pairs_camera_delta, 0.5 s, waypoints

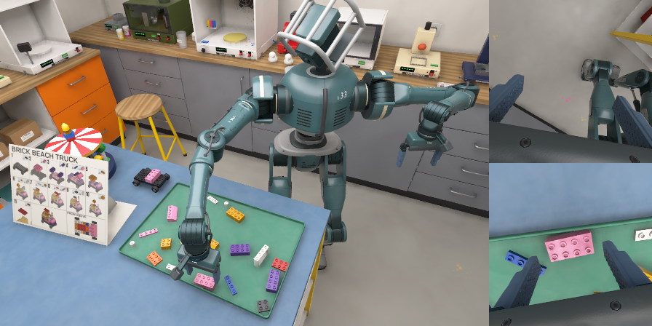R -122 330 921, 3 75 66, -94 -20 27, 77. L 615 -2 1113, 6 76 65, -100 4 4, 110. Base. Camera 906, -5 -75 -66

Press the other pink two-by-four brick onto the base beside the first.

R: position x=+3 y=+11 z=+12 rotation rx=-0.2 ry=-0.2 rz=-0.1 | L: position x=-1 y=-1 z=+0 rotation rx=+0.2 ry=-0.3 rz=+0.2 | base forward=+0 left=+0 turn_left=+0.0
